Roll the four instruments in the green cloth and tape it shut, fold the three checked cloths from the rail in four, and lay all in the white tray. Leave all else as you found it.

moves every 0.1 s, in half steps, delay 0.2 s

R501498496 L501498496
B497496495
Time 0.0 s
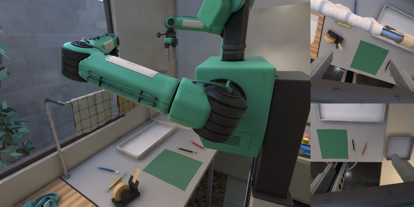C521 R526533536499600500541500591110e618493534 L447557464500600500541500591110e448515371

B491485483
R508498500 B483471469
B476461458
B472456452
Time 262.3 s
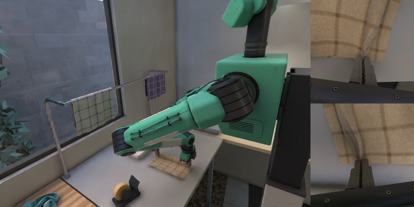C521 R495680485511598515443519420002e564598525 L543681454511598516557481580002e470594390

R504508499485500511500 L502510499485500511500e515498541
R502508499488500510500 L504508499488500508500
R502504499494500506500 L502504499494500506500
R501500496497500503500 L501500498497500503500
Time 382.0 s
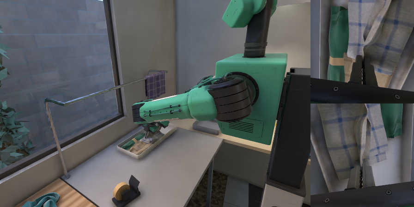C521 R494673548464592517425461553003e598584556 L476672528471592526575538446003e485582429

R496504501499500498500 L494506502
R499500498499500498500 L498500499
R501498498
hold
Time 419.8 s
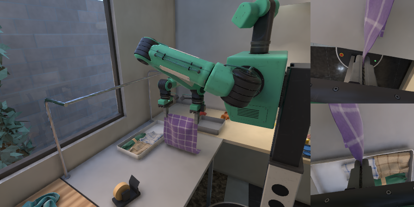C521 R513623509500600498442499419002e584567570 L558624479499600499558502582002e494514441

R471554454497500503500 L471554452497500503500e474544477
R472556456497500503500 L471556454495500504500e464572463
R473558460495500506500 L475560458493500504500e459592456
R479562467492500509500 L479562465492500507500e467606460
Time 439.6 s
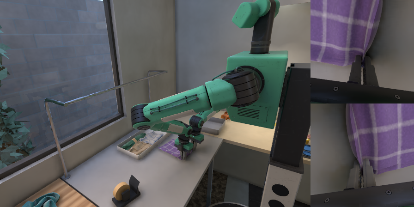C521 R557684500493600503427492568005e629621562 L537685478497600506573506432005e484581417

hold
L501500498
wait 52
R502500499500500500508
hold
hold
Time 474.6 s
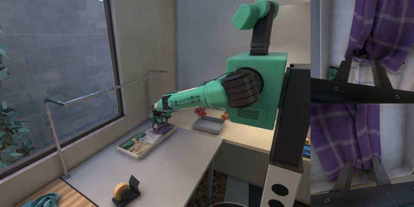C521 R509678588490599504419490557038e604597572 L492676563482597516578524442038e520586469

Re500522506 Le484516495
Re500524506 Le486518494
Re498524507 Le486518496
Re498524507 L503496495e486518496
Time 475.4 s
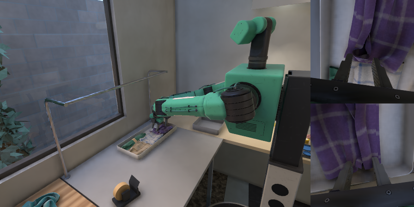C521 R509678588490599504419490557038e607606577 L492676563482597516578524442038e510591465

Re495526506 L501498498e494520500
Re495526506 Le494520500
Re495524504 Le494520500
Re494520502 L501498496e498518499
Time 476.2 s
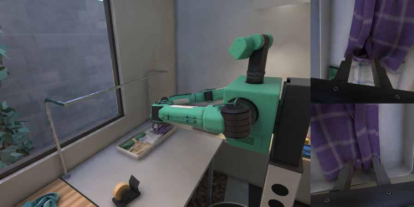C521 R509678588490599504419490557038e608616581 L492676563482597516578524442038e505597463

hold
hold
R499500498 L499500498
R498502501 L498502501
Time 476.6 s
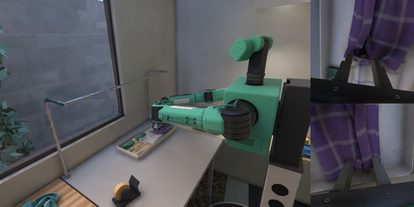C521 R509678588490599504419490557038e608617581 L492676563482597516578524442038e504597463

R496504501500502500500 L497504503502498501500
R495504504 L495506506
R489504505 L492506509502498501500
R488502508 L488502510502498501500
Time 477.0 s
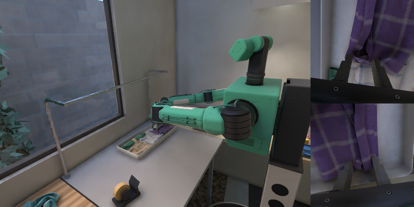C521 R508679588490599504419490558038e608617581 L491677564481597517578525443038e505598464

R486500508502500499500 L486500510
R486500508502500499497 L486500510501500502497
R483500507 L486500508503500503497
R484500509501500502494 L484500509503500503495
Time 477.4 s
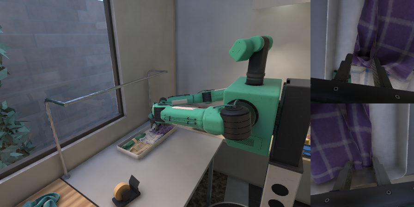C521 R505680591490599504419490558038e604617579 L489678567480597517579526444037e508600466

R484498509503500503500 L486500508
R484498509503500503496 L488500508503500503496
R486498508503500503500 L487502506
R490500507 L489502504503500503500
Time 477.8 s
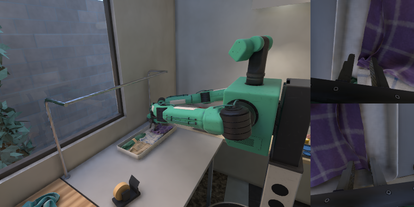C521 R502680593489599505419488558025e601616577 L485679569479596519578528444026e512601469

R493500504 L494500502
R494498502501500502500 L496498499
L499498498501500502500
hold
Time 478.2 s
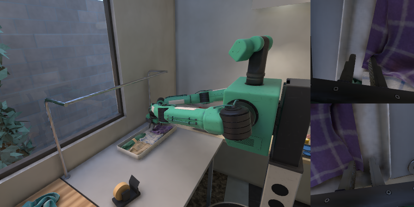C521 R499681595488599506419487558025e598616576 L483680571477595520578530445026e514602470

hold
hold
R501492498502500501500 L503490495
R503484497 L503484495
R505472494503500503500 L504474493
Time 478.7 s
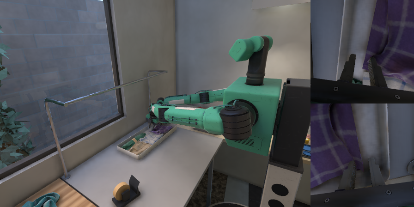C521 R499681595487599506419486558025e598616576 L483680571476595520578531445026e514603471

R506462492503500503497 L507464489501500502497
R515458487501500504500 L516458483
R525458480501500504500 L525460478499500498497
R532462476 L529464472499500496500e473474479
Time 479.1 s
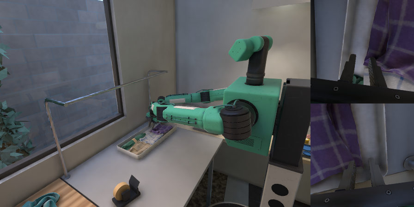C521 R500676595486599508420484557022e601615578 L484675570476595520577531445023e511599469

R535466472500500500495 L535468471496500495500e478474482
R539474469 L536476468496500493500
R541480469499500496500e527494515 L538484467496500493495
R544488468497500497500e525496513 L538492467495500491500
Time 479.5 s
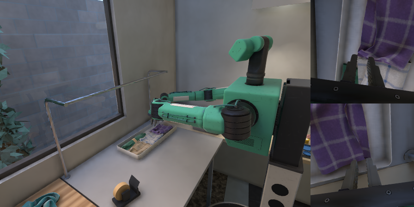C521 R505669591484598509420482557017e609613583 L489668566477595520578530445020e504593463

R542494466497500497496e528502510 L538496467493500492500
R541500469496500495500e523504508 L535500471493500492500
R535500472496500495500 L532502474493500492497
R525500480 L521502481496500493500
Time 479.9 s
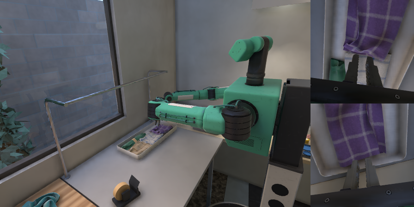C521 R514666585485599508420483557013e617613586 L496666560482597516579524444015e500591459

R515500487499500498500 L510502486
R506500494 L506500492499500498500
hold
R501498498
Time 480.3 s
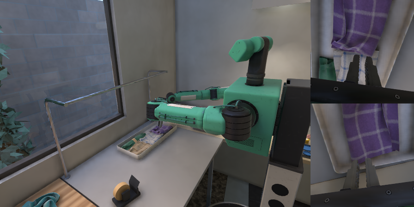C521 R521666580488599506419487558013e621613587 L502666555487598513580518443012e498591457

hold
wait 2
L499498498
L500500500
hold
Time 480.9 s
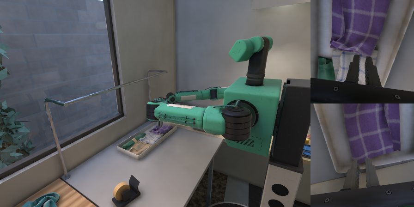C521 R521666580488599506419487558013e621613587 L502666555487598512580517443012e498591457

L501498498
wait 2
R501500498 L499500496
R501504496499500498500 L501504496
R503510495498500499500 L501510496499500498500
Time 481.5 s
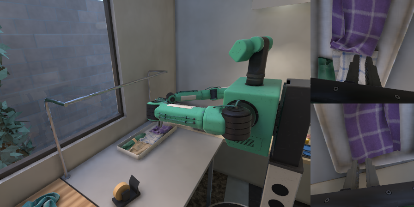C521 R521666579488599506419487558013e621613587 L502667556488598512580517443012e499591457

R503516495498500499500 L501516496
R505520496497500497500 L503522495498500499500
R505522494 L503524495497500497500
R505524494499500496500 L501524496
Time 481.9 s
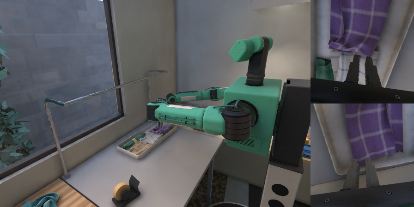C521 R521669579489599504419489558013e621615587 L502669555488599512580516443012e499593457

R504524493 L502524493499500498500e507514504
R504524493498500499500 L504526493499500496500e509514508
R505524494498500499500 L505524494
R505522494 L505522494498500499500
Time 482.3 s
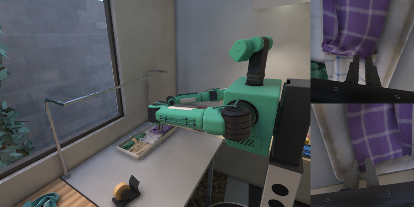C521 R522674578492600503419492558013e620617586 L503675555490599510581514442012e500596458

R503516495 L503516495498500499500
R503512495 L505512494
R503506495499500498497 L503508495
R501502496499500498509
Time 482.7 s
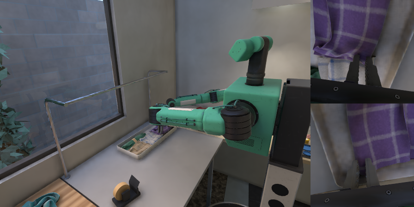C521 R523679578492600502419493558013e620619585 L503680554492599508581511442012e501599459

hold
hold
hold
R501498498
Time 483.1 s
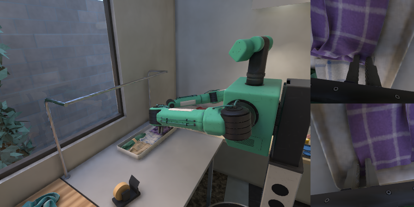C521 R523681577493600501419494558012e620619585 L504681554492599508581511442012e501600459

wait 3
R501500498 L501500498
L501502498
R501502498 L501504498499500498500
hold
R499500498 L499502498
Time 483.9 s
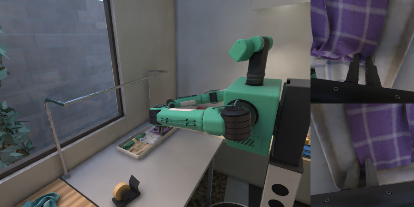C521 R523681577493600501419494558012e620620585 L504682554492599508581511442012e501600459

L499502498
R499500498 L499502498
L499502496
R501502498
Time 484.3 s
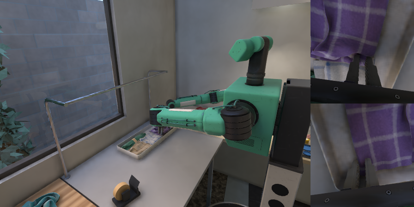C521 R523681577493600501419494558012e620620585 L504682554493599508581510442012e502601459

hold
hold
hold
R501490498501500502500 L501490498501500502500
R501480496503500503500 L503480495
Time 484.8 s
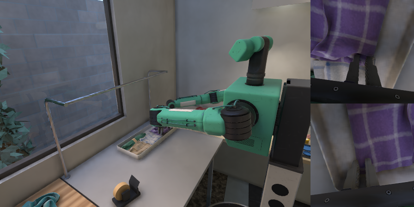C521 R523682578493600501419494558012e620620584 L503683554493599508581510442012e502601459

R503464495504500505500 L504464493503500503500
R504448493506500506513 L505448490506500506513
R509436489509500510500 L509436483507500510500
R514432485511500515521 L511434474508500512524
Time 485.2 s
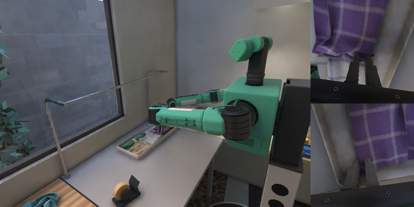C521 R523677577490599503419490558012e621619585 L504677553491599510581513443012e500599458

R518432482512500517500 L511434467510500514500e471448467
R519434480514500519512 L511434461511500515512
R521442473513500517500 L511440455511500515500
R524448468512500517510 L513450446511500515510
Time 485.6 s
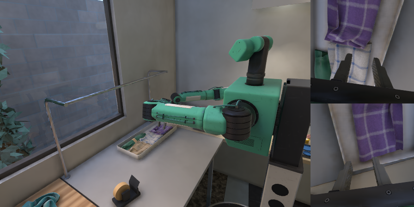C521 R526663574479597512421476556049e628614589 L506664548481597517579525444049e494589452

R525458465510500514500 L512460438508500514500
R526464463510500512510 L511466434507498515509
R528468460510502512500 L513470431507498515500
R528468460510502514509 L513470431508500512510e482472455
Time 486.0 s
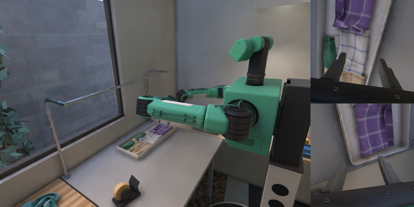C521 R531653569469593520424463554061e635612591 L508654538471593524576537446061e488579442

R528468460510500512500 L513470431508500512500e485470457
R528468460510500512508 L511470434506500513507
R524470463509500510500 L511472440506498513500
R522476468509500508500 L511476447505498511503
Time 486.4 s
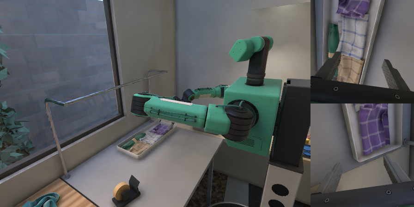C521 R537647561461588527429452551080e639611592 L510648524462588529572548449080e484573432

R514482477506500506500e496492501 L507482462504500507500
R510488484 L503490476501500504500
R504492493502500501500 L502496487
R501496498500500500503
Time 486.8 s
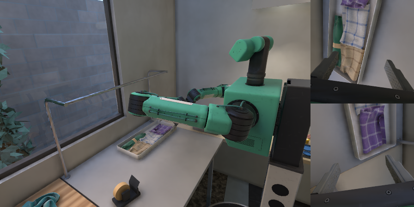C521 R541642554455583532432445548088e639610592 L512643513455583533568556452090e482569425

R501498498500500500500
hold
hold
hold
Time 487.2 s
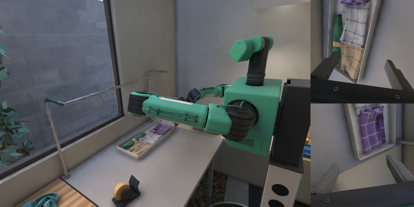C521 R542641554454583533433444548091e639610592 L512643512454583532568556452090e482568424

hold
hold
hold
hold
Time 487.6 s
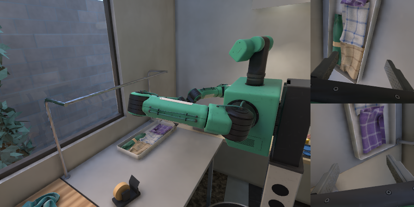C521 R542641554454583533433444548091e639610592 L512643512454583532568556452090e482568424

hold
hold
hold
hold
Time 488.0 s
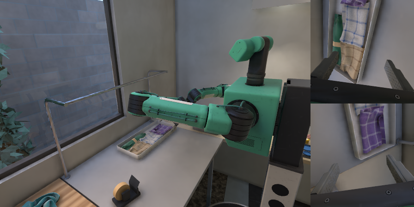C521 R542641554454583533433444548091e639610592 L512643512454583532568556452090e482568424

done
